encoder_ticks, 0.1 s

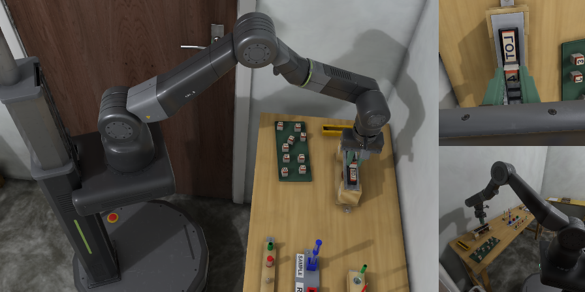R joints 14 62 51 0 67 99, 694 -223 123, -1 0 -100, -92 39 1, 19. Torso joints 508. Base. Camera 84 -934 1274, 16 60 -78, 96 -27 -1
2206,2753,2628,2049,2814,3173,19,508,0,0,2048

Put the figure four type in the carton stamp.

2206,2762,2631,2049,2803,3173,0,508,0,0,2048
